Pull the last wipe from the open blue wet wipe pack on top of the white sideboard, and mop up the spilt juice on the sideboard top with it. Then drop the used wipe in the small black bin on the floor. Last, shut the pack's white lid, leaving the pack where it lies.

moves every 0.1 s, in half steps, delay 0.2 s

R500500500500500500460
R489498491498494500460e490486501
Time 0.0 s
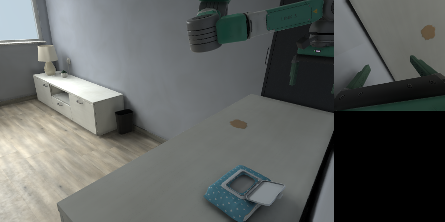C522 R615547416506600499441504580110e528509429

R472494479494482501460e472464503
R448486461490468503467e447460511
R427482445486454503500e434470520
R412478431482444502500e425476527
R405478426480440504500e422484533
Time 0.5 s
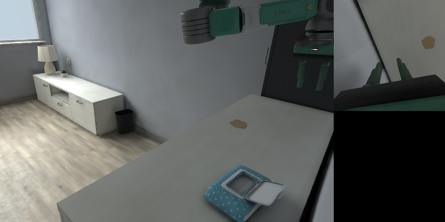C522 R608545410505600495429507570042e523504430

R404476428480440504500e424486537
R406476429480440504500e426488541
R405478426480438504500e430492543
R407476427480438504500
R405476426480438504500
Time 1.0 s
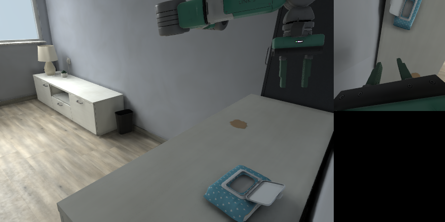C522 R584539392509598482404513523042e504499438

R406476429480438504500e456516536
R406478429479438506500e465516531
R408476429479440506500e469510529
R410476431480442504500e476504524
R416478436480444504500e485500515
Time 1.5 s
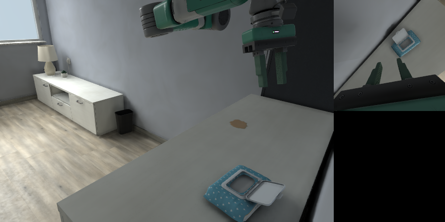C522 R560533374519594472406509468042e491501448

R433482447484454502500e489498511
R452486461488466503500
R474492479494482501500
hold
hold
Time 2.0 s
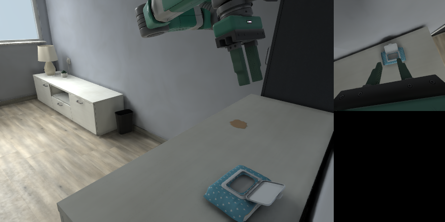C522 R543529361528591469426501433042e487501451

hold
hold
R500502500
R500508500
R500518500e500518500
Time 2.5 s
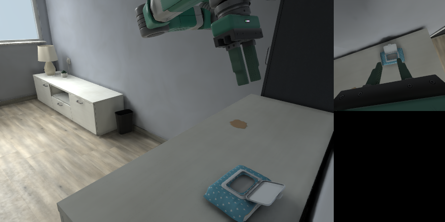C522 R543528360529591469426500432042e487501451

R500530500e500532500
R500542500e500544500
R500550500e500548500
R500556500e500554502
R500548500e500548502
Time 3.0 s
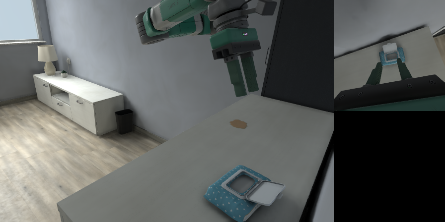C522 R543536360529591469426500432042e487507451

R500540500e500540500
R500540500e498538502
R500544500e498544500
R500548500e500548500
R500548500e500548500
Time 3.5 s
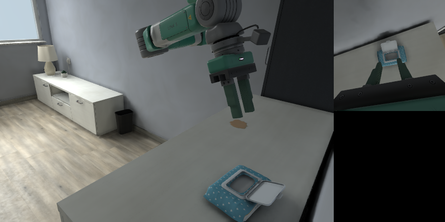C522 R543548360529591469426500432042e487519452

R500546500e500546500
R500544500e500546500
R500546500e500546500
R500544500e500546500
R500546500e500546500
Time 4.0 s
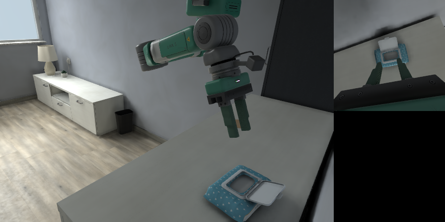C522 R543560360529591469426500433042e487531452

R500544500e500546500
R500544500e500546500
R500540500e500542500
R500530500e500534500
R500518500e500520500
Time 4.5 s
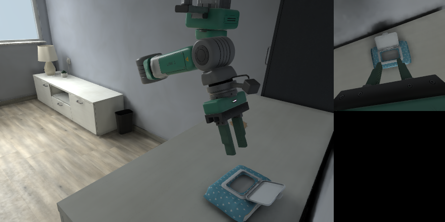C522 R543571360529591469426500433042e487542452

hold
hold
hold
hold
R507516491
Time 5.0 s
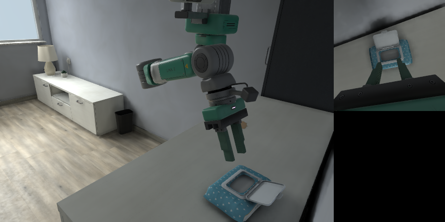C522 R543574360529591469426500433042e487547451

R516534479
R525552472498500502500
R527560472
R518556482
R509544491
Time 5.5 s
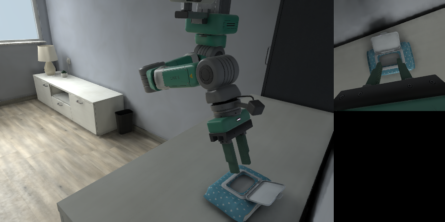C522 R545580357528591469426500432042e490550449

R500534498
R500528500
R500516500
hold
R500512502500500500490
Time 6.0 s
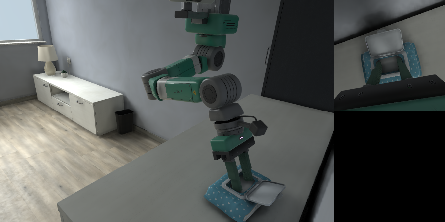C522 R548590354528590468426499432042e492555448

R500512502500500500490
R498512502500500502490
R498512502502502502490
R498512502502502502490e498496500
R500512502502500500490
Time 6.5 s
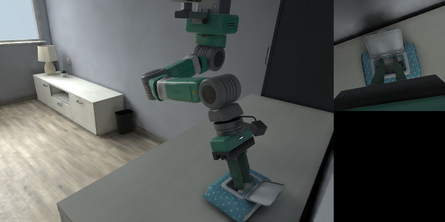C522 R548590354529590468426499432022e492556448

R500512502500500500493
R500512502500500500494
hold
R500512504502500502495
hold
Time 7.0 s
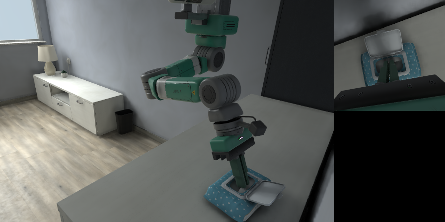C522 R548590354529590468426499433004e492555448

hold
hold
hold
R500496504
R500480504504500502540
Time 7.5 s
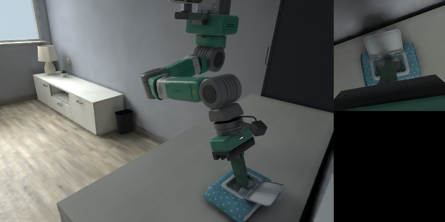C522 R548590354528590468426499433000e492555448

R500466502511500509540
R500462498518500518540
R502468498526500523520
R502476500528500525500
R500480500528500525500
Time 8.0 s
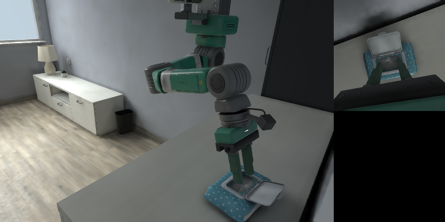C522 R547584354521595476426499433041e495549445

R500482502526500525500
R500484502520500520500
R500488500515500513500e542472482
R498494500
R500498500
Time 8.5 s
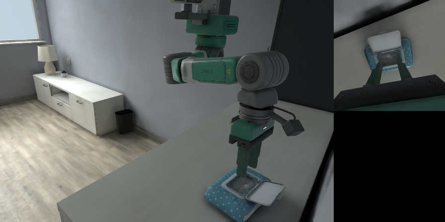C522 R548580355502600497426500433041e510537434

R500500502500500502500
hold
hold
R500516498502500500496
R500530498
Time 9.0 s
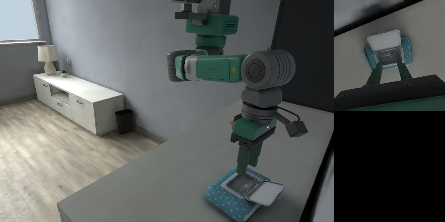C522 R548579355500600499426499433041e513535433

R502544496502498502500
R502546498
R502542498
R500532500
R498526500
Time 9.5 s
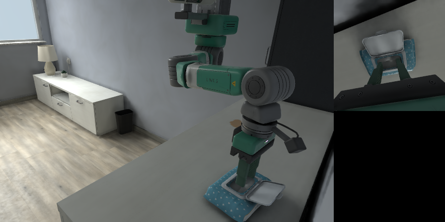C522 R548587354499600501427499432037e514539432

R500520500
R500514500
hold
R500512502500500500490
R500512502500500502490
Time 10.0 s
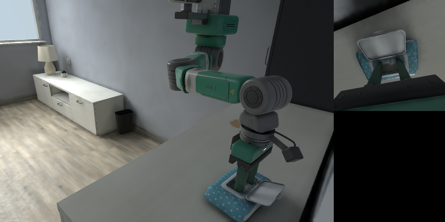C522 R548591354499600500427500432037e514542433

R500512502502500502490
R498512502502502502490
R498512502500502500490
R498512502500500500491
R500512502500500500493
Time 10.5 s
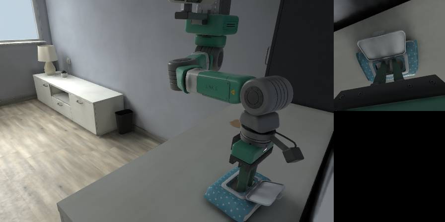C522 R548591354499600501427500432018e514542432

hold
R500512504500500502495
hold
hold
R500512504502500500500
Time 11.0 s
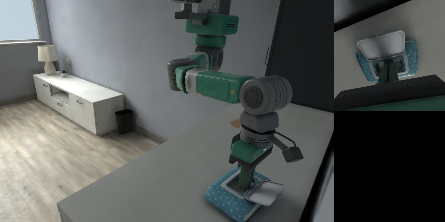C522 R548591354499600500427499432002e514542433

hold
hold
R500494504e500488498
R498474504
R498448504
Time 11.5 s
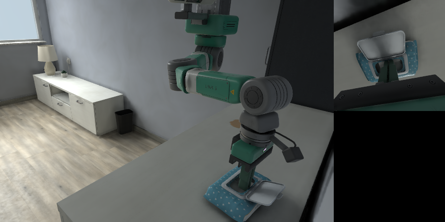C522 R548591354499600500427499432002e514542433

R500430502
R499424510498500500500
R500424520492500499500e472464515
R498436540482500500500e434472538
R500450558472500499500
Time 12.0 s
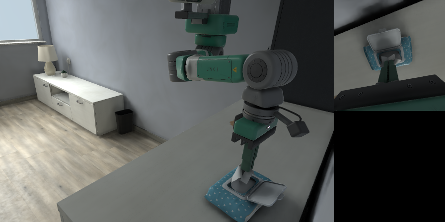C522 R548577355499600499427499432002e514535433

R501466572466500499500
R503476577464500499500
R503480575466498499500
R503482569468498499500
R503486555474500498500
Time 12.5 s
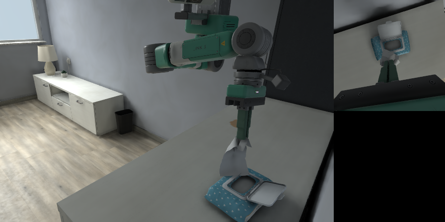C522 R548566371498596473427480435002e493532446

R503492536484500498500e469504533
R500496518492500499500e484496519
R499498506
hold
hold
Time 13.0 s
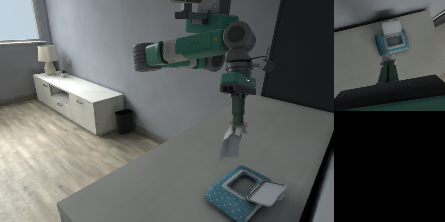C522 R548563381499590457427470439002e482534457

hold
hold
hold
hold
hold
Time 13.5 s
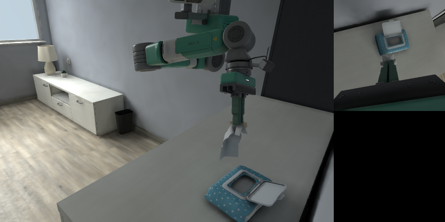C522 R548563381499590457427470439002e482533457

hold
hold
hold
hold
hold
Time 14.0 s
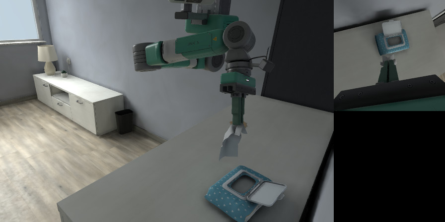C522 R548563381499590457427470439002e482533457

hold
hold
hold
hold
hold
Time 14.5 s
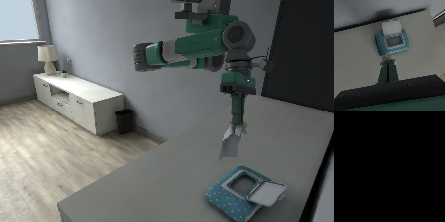C522 R548563381499590457427470439002e482534457

hold
hold
B500496505
B500489515
B500478529
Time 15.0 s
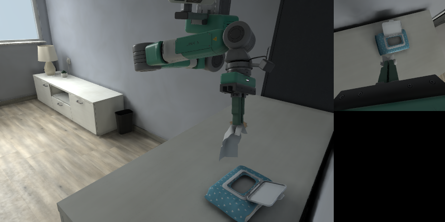C522 R548563381499590457427470439002e482534457

B499468541
B498459553
B496451562
B493446570
B489441576
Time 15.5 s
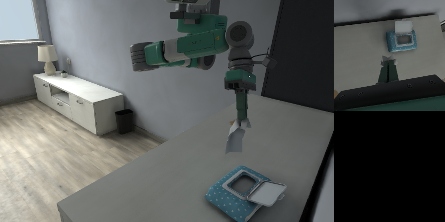C522 R555563392505590458436470429002e480533458

B486439579
B483439579
B480442577
B478448572
B477454566
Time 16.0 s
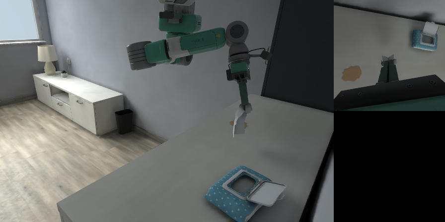C522 R567563423516590460458470414002e476533464

B478461558
B480469548
B484477537
B490485524
B496494510
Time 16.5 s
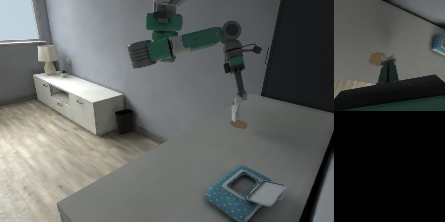C522 R574564453525590465477470407002e476533474

hold
hold
hold
hold
hold
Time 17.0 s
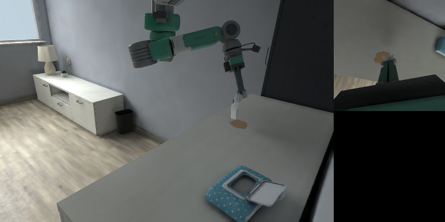C522 R575563457526590466480470407002e476534476

hold
hold
hold
hold
hold
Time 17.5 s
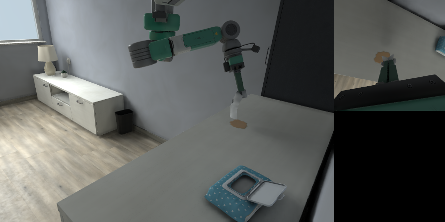C522 R575563457526590466480470407002e476533476

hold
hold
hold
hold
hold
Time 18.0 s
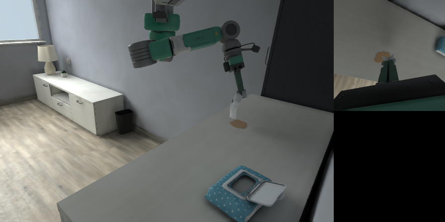C522 R575563457526590466480470407002e476533476

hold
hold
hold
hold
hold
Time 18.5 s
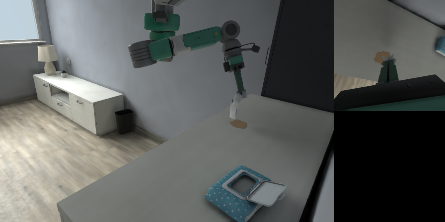C522 R575563457526590466480470407002e476533476

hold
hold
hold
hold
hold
